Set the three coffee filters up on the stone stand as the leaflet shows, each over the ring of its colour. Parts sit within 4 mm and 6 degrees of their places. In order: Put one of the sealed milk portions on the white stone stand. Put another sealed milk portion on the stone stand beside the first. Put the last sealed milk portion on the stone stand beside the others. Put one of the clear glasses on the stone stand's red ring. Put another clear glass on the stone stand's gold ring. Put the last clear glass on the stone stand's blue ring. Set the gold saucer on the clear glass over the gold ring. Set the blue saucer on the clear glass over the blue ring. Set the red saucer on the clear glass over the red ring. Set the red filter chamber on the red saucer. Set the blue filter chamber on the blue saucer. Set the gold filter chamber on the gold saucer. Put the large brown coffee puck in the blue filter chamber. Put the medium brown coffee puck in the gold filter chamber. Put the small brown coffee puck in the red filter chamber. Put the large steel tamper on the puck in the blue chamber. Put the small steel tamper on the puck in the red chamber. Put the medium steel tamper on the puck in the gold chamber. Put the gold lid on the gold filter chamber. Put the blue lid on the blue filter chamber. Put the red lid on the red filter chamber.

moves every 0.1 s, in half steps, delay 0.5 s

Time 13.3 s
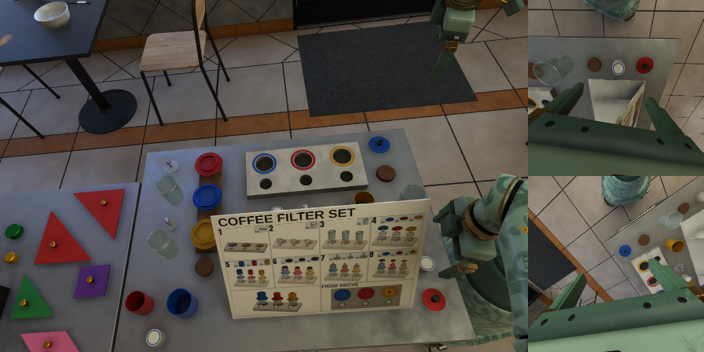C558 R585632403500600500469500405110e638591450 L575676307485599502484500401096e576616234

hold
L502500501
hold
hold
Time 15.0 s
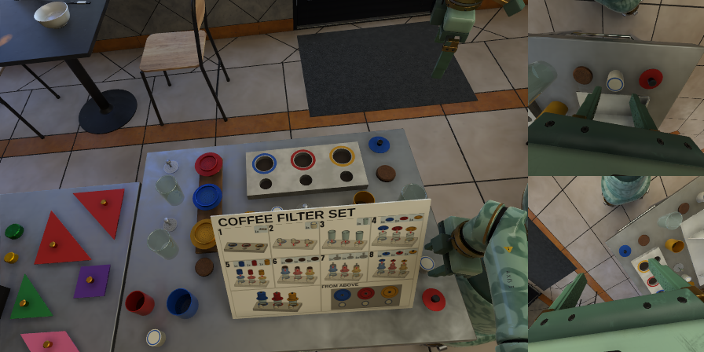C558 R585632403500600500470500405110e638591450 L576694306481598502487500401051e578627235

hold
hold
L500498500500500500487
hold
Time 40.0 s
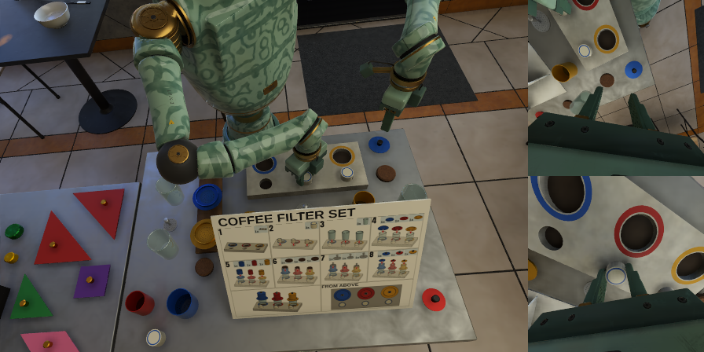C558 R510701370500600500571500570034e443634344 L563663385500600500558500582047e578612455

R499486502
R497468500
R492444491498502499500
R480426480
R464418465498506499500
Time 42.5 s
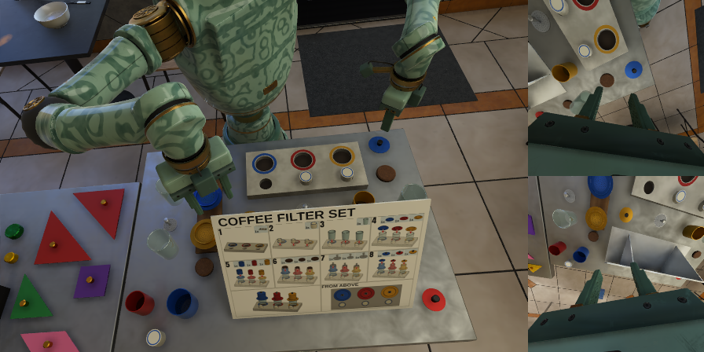C558 R461633317506599491587499549051e395603346 L563663385500600500558500582047e578612455

R440576441494508498500
R440576441494508498500
R440576441494510501500
R441578439494510501500
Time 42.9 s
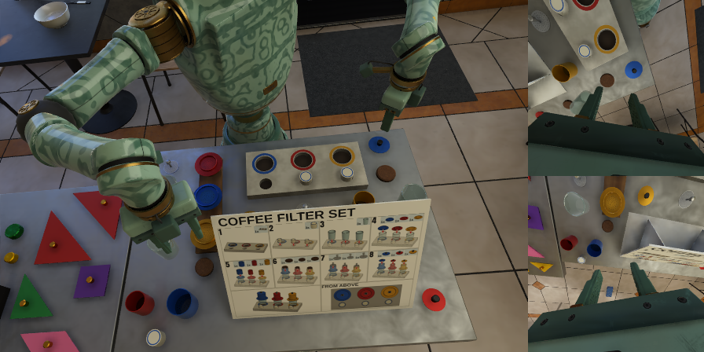C558 R447643302506599489591500542051e388607349 L563663385500600500558500582047e578612455

R441578439496508499500
R440578441494508498500
R443578443493510499500
R448578450494508501500
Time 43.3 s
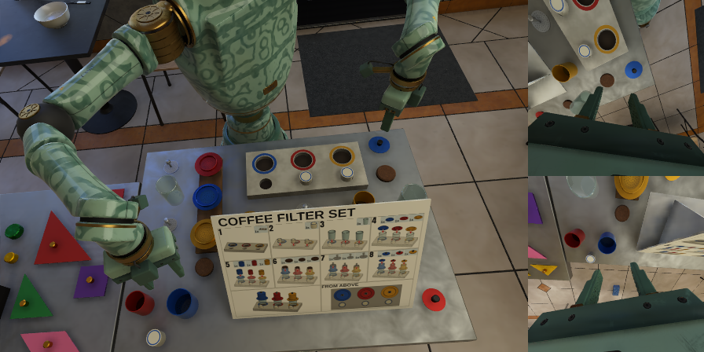C558 R435659289506599486593499536051e385611351 L563663385500600500558500582047e578612455

R458574457494506501500
R472560474
R487542487497502500500
R497522498
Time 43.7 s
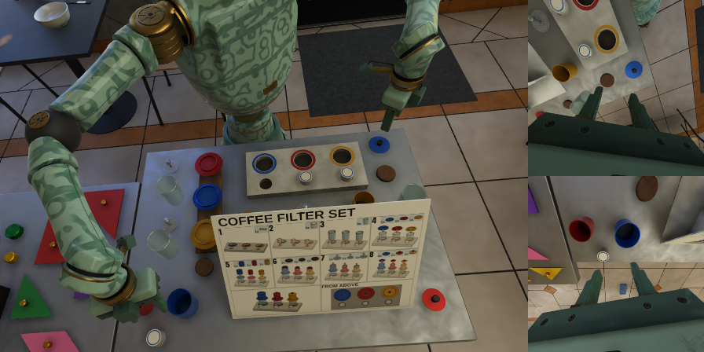C558 R424675276506598483596499530051e386615350 L563663385500600500558500582047e578612455

hold
R499502502
hold
hold
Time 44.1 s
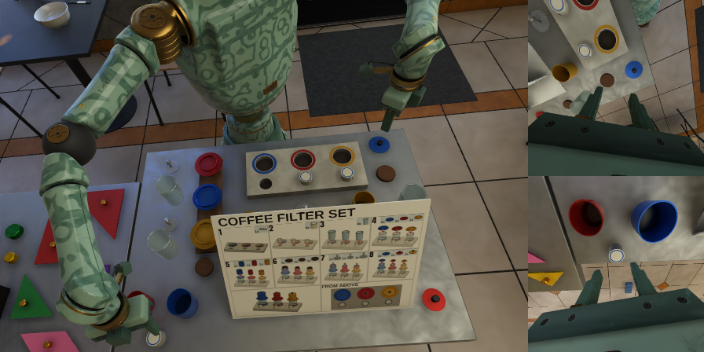C558 R416689269506598481597499526051e392620347 L563663385500600500558500582047e578612455

hold
hold
R504512501
R509526502
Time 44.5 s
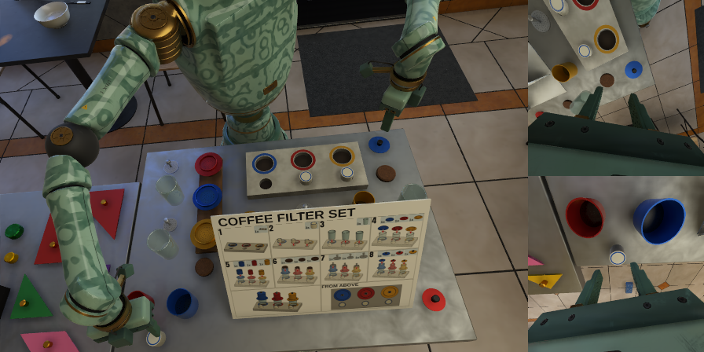C558 R416692269505598481597500526051e393621347 L563663385500600500558500582047e578612455

R509542502
R504550501
R502546501
R500534500500500500490
R500518500
hold
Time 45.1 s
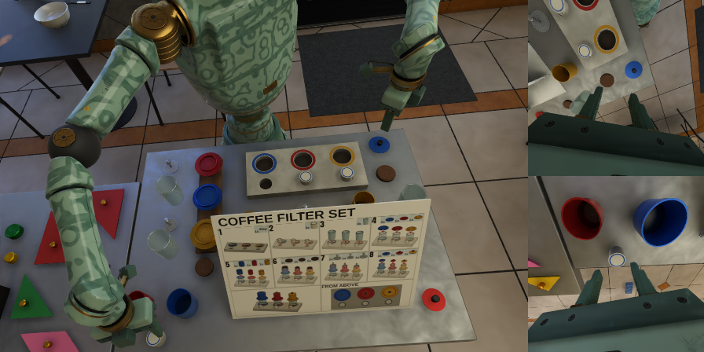C558 R417694269506598481597500526051e394622347 L563663385500600500558500582047e578612455

R499500502
R499498502499500502487
hold
hold
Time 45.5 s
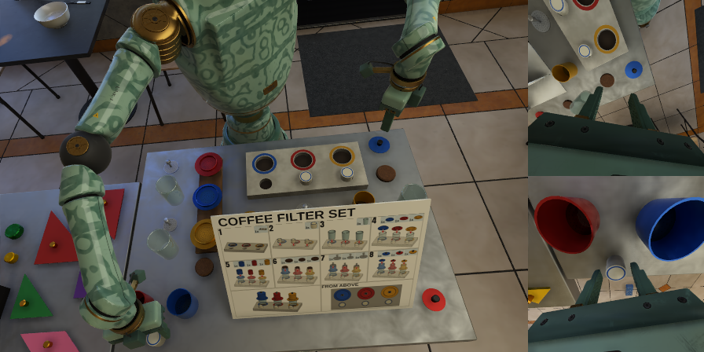C558 R418704269505598481597500526041e398626346 L563663385500600500558500582047e578612455

hold
R499500502500500500493
R499500502500500500504
R500498500
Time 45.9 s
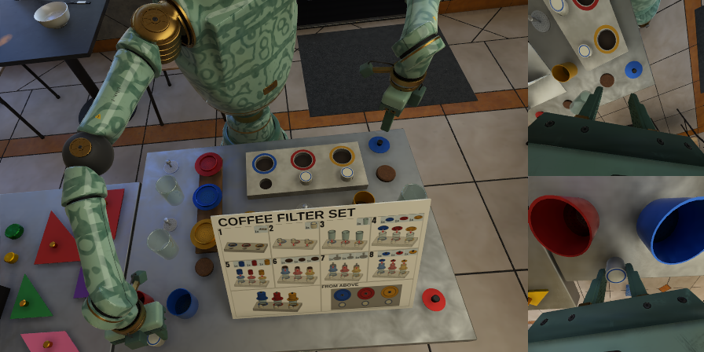C558 R418705269505598481597500526034e398627346 L563663385500600500558500582047e578612455

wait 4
R500484503
R502468504
R510442513
R522420524501500498500
R532410540501498498500
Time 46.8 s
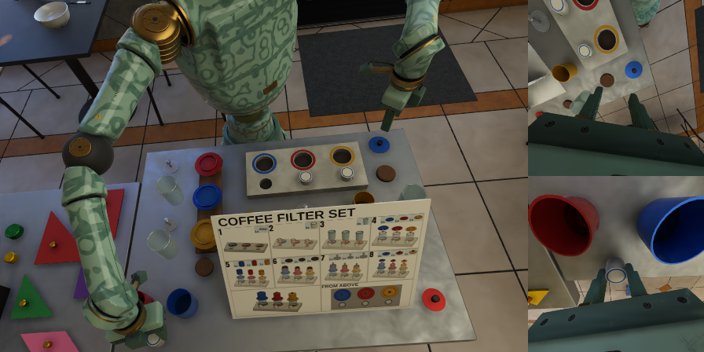C558 R418705269505598481597500526034e398627346 L563663385500600500558500582047e578612455

R542410550
R547412554
R548412555503496500500
R550412556
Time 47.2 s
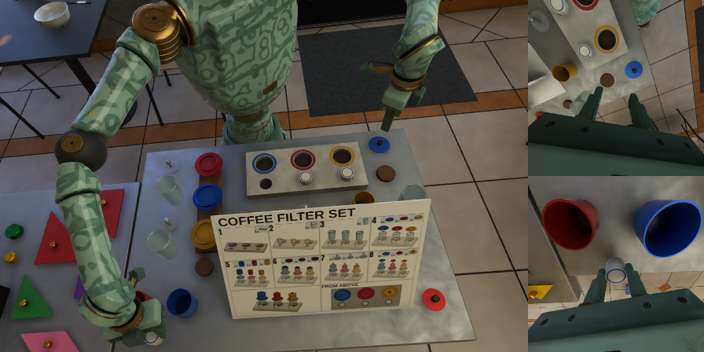C558 R418700269505598480597501526034e395623347 L563663385500600500558500582047e578612455

R550412556
R550414556502498501500
R550414556503496500500
R550414556
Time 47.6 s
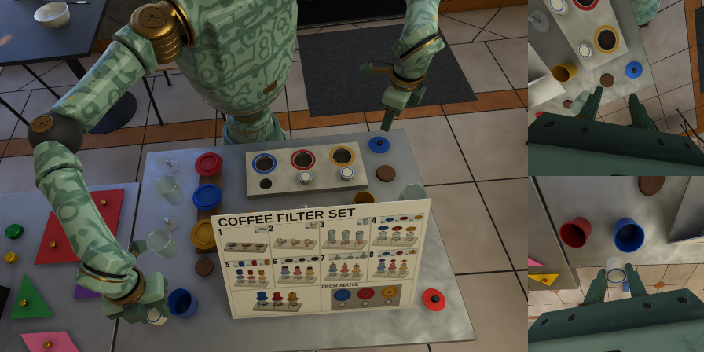C558 R426680279505598480596500526034e385616351 L563663385500600500558500582047e578612455

R550414556501496498500e512480491
R550414559e518478486
R552414560502496501500e526476482 Le502500501
R553422559
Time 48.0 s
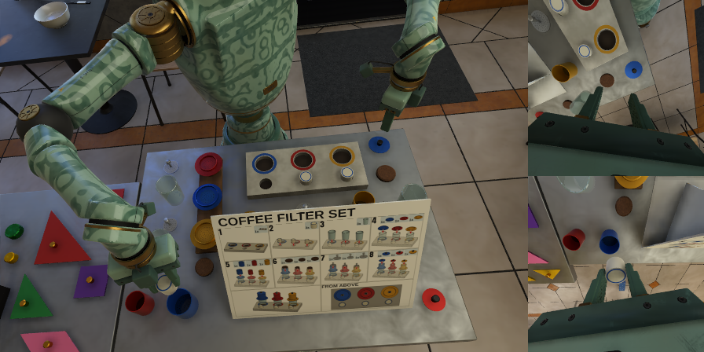C558 R436661291506598480596500528034e382613353 L563663385500600500558500582047e578612455

R556430561502496501500
R562458571
R567490577503496500500
R568526578503496500500
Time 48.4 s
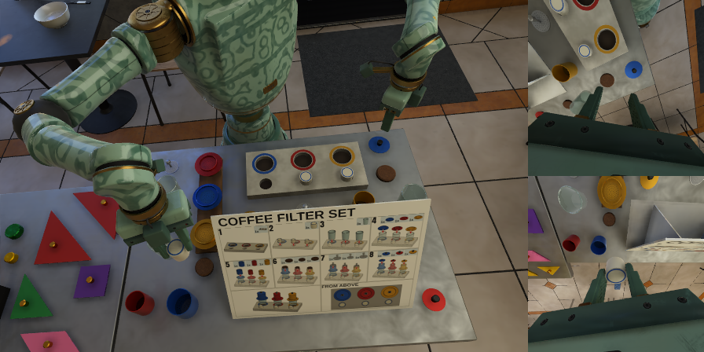C558 R446643303507598480595499531034e384609352 L563663385500600500558500582047e578611455

R566552574500496500500
R563564572500496500500
R560568572501496498500
R560568572501496498500
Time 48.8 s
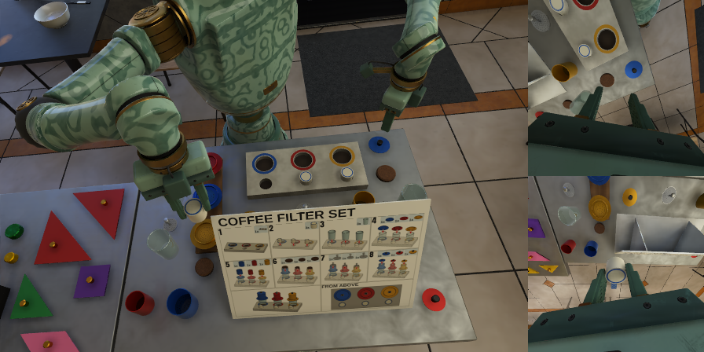C558 R458630316506598480595500533034e391604348 L563663385500600500558500582047e578612455

R560568569501496498500
R560570569503496500500
R559570571501496498500
R559570571501496498500
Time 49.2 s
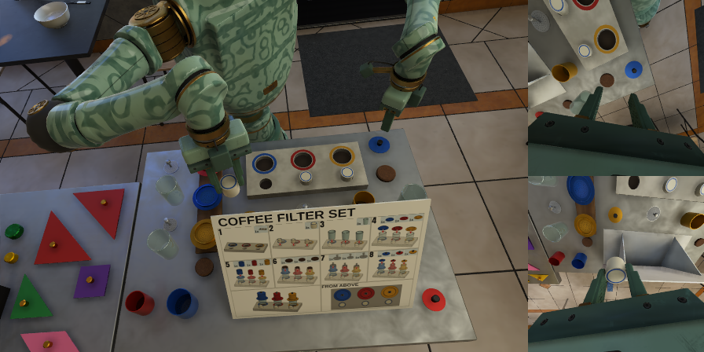C558 R471639331506598480594501535034e398605345 L563663385500600500558500582047e578612455

R559570571501496498500
R560572569500496500500
R560572569500496500500
R557568567501496498500
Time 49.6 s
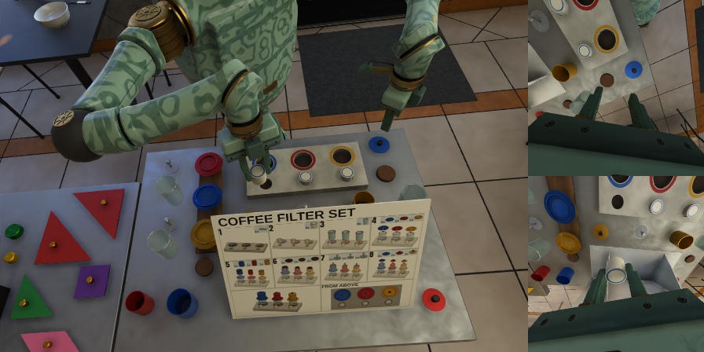C558 R482651344507598481593501537034e409608341 L563663385500600500558500582047e578612455

R549562561501496498500
R536546545
R524530528
R511514516
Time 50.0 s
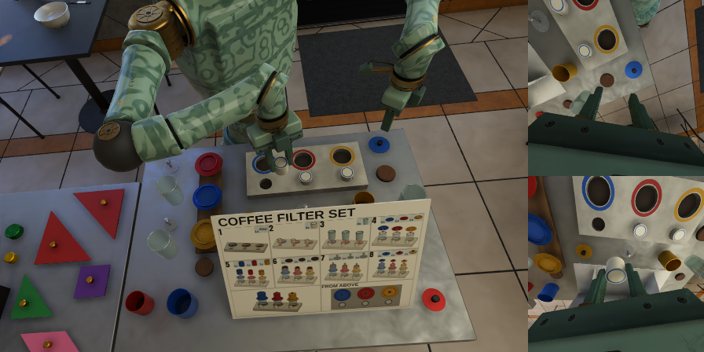C558 R495668360507598481592501539034e426614339 L563663385500600500558500582047e578612455

hold
hold
R500500500
B500500499
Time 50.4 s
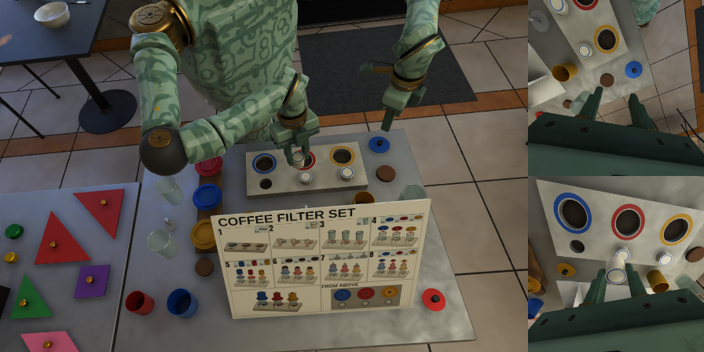C558 R506680372508598481591501541034e442621341 L563663385500600500558500582047e578612455

B501503493
B503507480
B505512465
B508517452
B510521441
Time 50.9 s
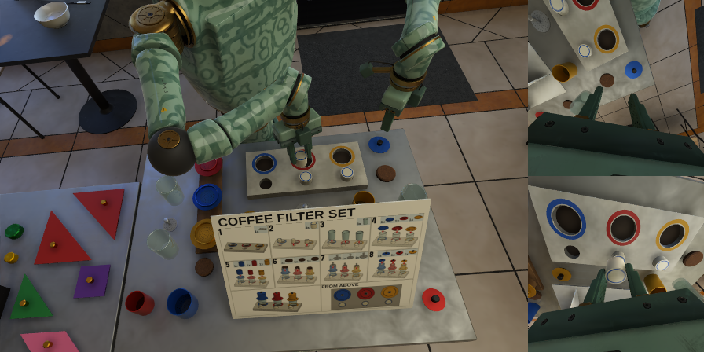C558 R507682374508598482591500541034e444622341 L563663385500600500558500582047e578612455

B511524432
B512525427
B512526425
B512526426
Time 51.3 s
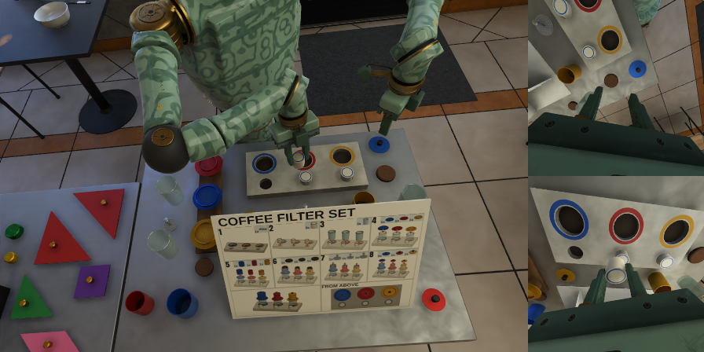C558 R504682373507598481593500536034e440622344 L561663381500600500562500578047e580612450

B512524431
B510522439
B508518449
B506514461
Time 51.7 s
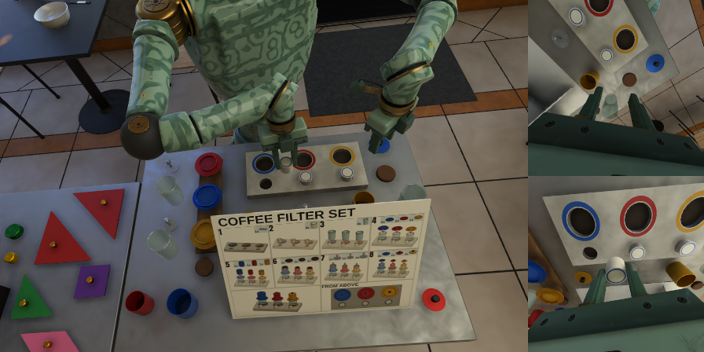C558 R497682370504598481598500521034e426622353 L554663368500600500574500567047e584612431

B504509475
hold
hold
hold
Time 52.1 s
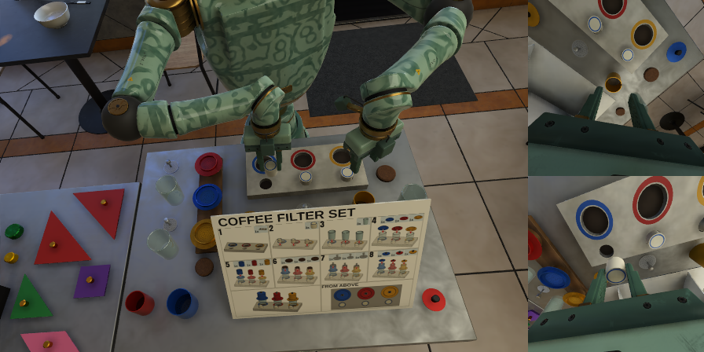C558 R486682367500598480600500498034e415622365 L541663353500600500588500548047e585612410

hold
hold
R500512500
R500524500
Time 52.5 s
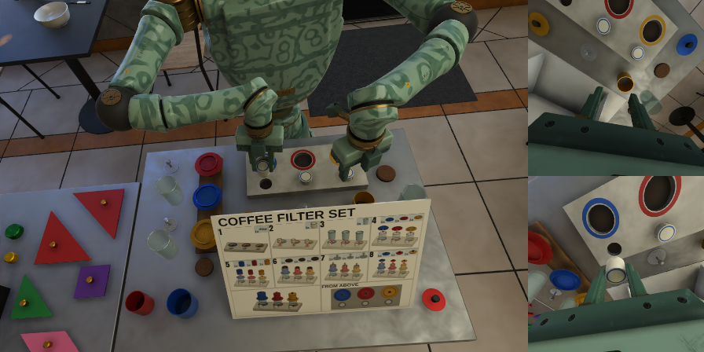C558 R482682367498598480599500490034e411622371 L535663348500600500591500541047e584612402

R499530502
R499528502
R500518500
R500508500
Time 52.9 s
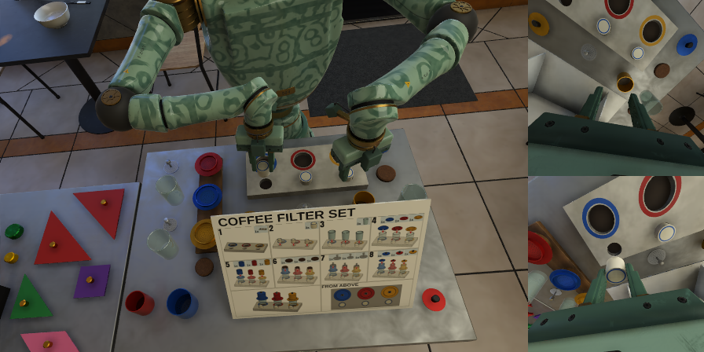C558 R482682367498598480599500490034e411622371 L536663349500600500591500541047e584612402

hold
R499500502
R499500502
hold
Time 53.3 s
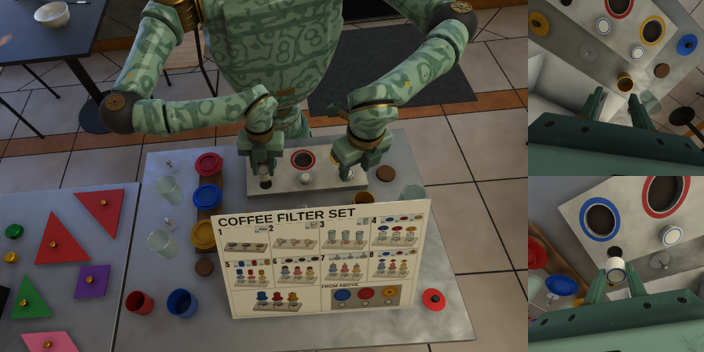C558 R482688367498598480599500490034e411626372 L536663349500600500591500541047e584612402

hold
R500512503
R500524503
R500528503
R500526500
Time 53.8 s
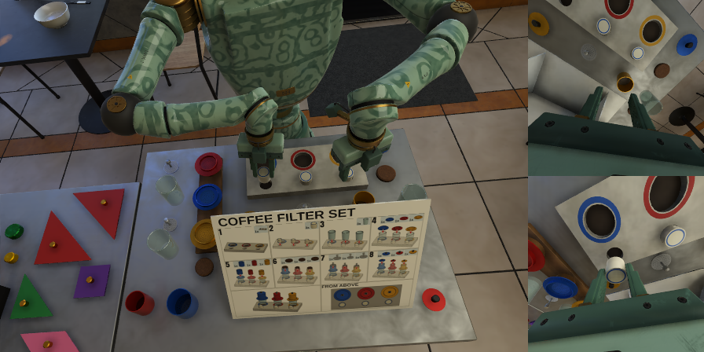C558 R482689367498598480599500490034e411627372 L535663349500600500591500541047e584612402

R499522502
R499516502
R500512503
R502512501
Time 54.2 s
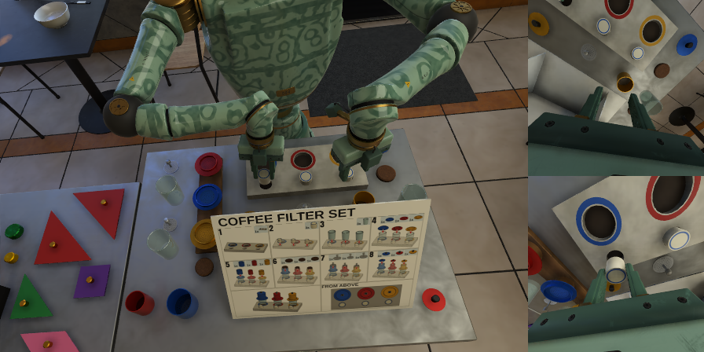C558 R482693367498598480599500490034e411629372 L535663349500600500591500541047e584612402

R500512500
R500512500
R499510502
R499508502
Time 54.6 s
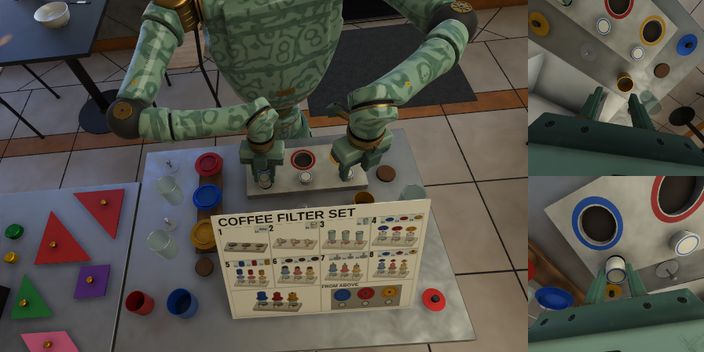C558 R482697367498598480599500490034e411632373 L535663349500600500591500541047e584612402

hold
hold
hold
R502500501500500500513 L508498499
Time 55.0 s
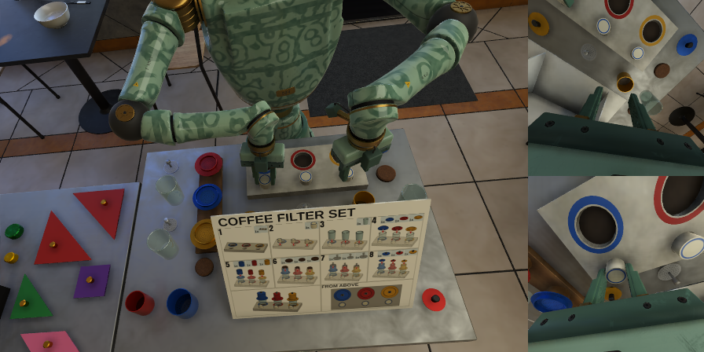C558 R482700367498598480599500490034e411634373 L535663349500600500591500541047e584612402

R502498501 L522496494
R500486500 L541494489
R498468499 L558494484
R489452494500498500500 L568500482
R474442485503494500510 L565504482
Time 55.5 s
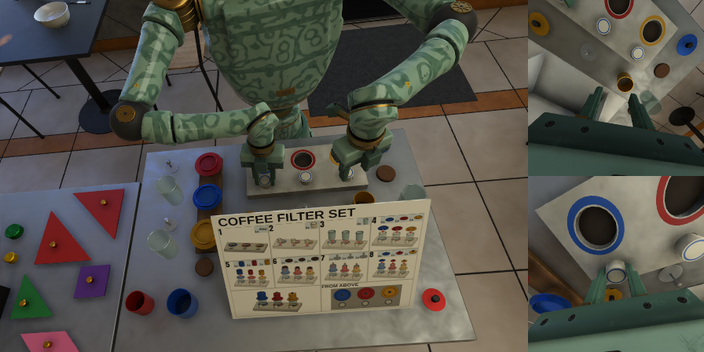C558 R482701367498598480599500490034e411635374 L535663349500600500591500541047e584612402

R449446468506488499500 L549506485
R426456455507484501510 L530504491
R412462447507482501500 L512502497
R410466443507480501509
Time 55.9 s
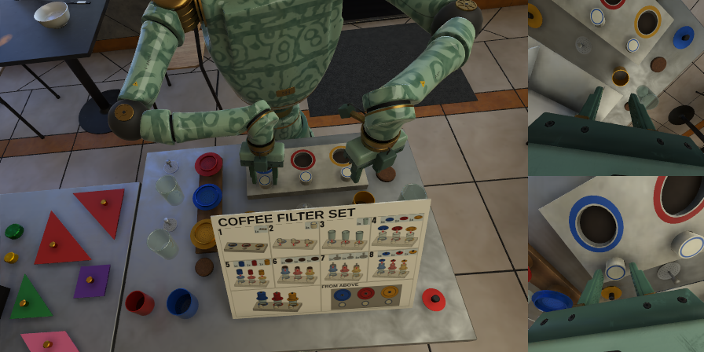C558 R482699367498598480599500490047e411633373 L542662347500600500591500541047e588612403

R410468443507480501500
R409470442509480502500
R409474442509480502500
R407476443506478502500
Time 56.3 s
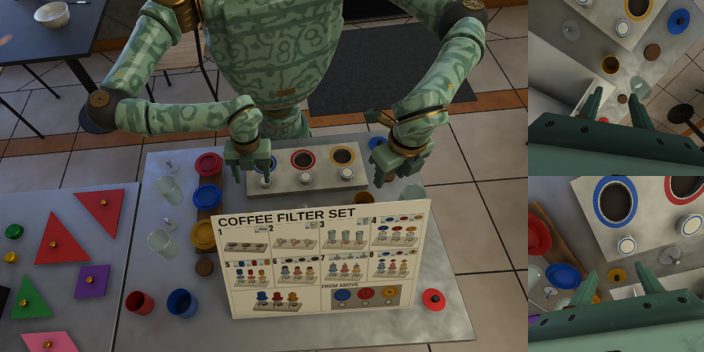C558 R472687361500599483600500498067e400625376 L554663343500600500591500541047e591613405

R407478443506478502500
R406480442508480503500
R406484442508480503500
R407488443508480503500
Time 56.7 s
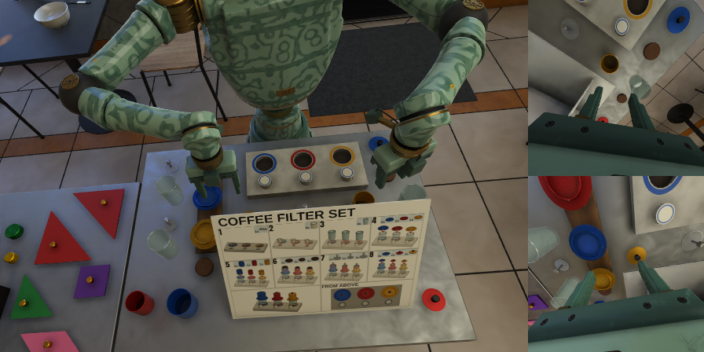C558 R453680348502599489599500512076e386621384 L555663343500600500591500541047e591613405

R421498451505482504500
R438510462502486504500
R464522477500492503500
R485526491500496503500
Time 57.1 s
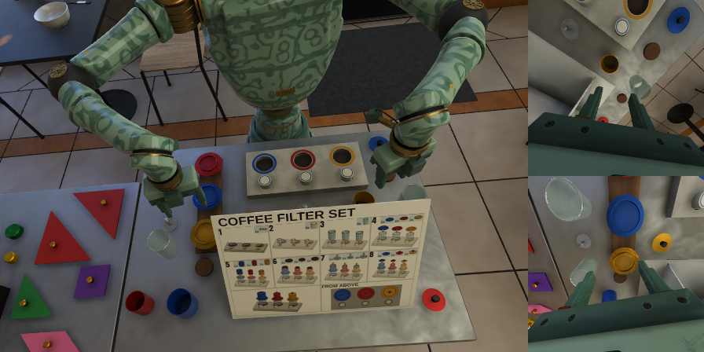C558 R434676335502600495596499528076e380619389 L555663343500600500591500541047e591613405

R497520498
R500510500
hold
hold
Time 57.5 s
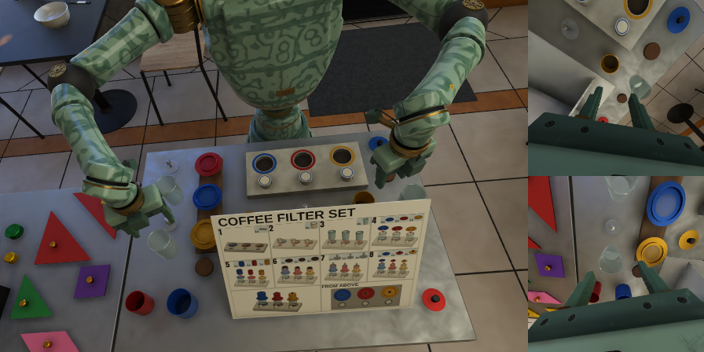C558 R417675325501600500592499540076e381619388 L555663343500600500591500541047e591613405

hold
hold
hold
R502508501
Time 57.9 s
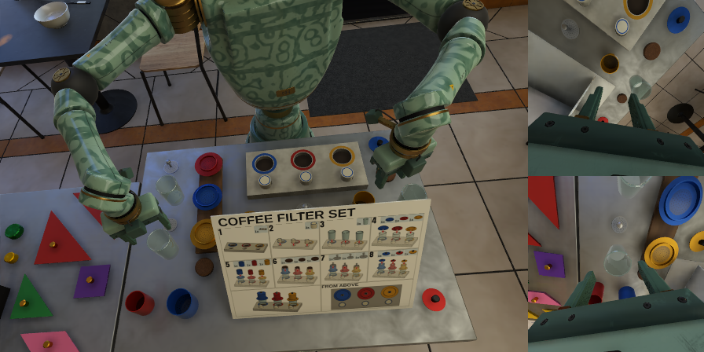C558 R415680323500600500591500541076e382621388 L555663343500600500591500541047e591613405

R503518500
R504532498
R504542498
R503548500
R502548501
R502538501
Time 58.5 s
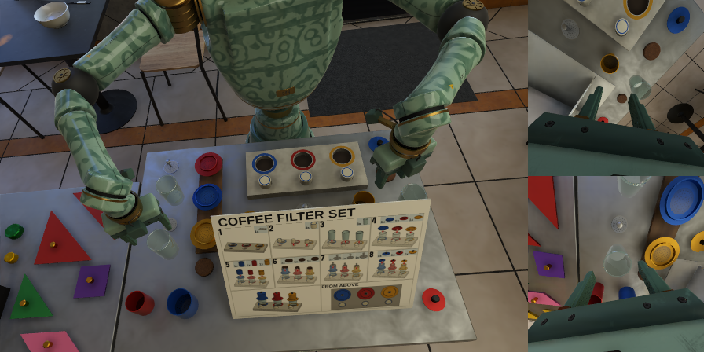C558 R415680323500600500591500541076e382621388 L555663343500600500591500541047e591613405

R500524500500500500490
R500512500
hold
hold
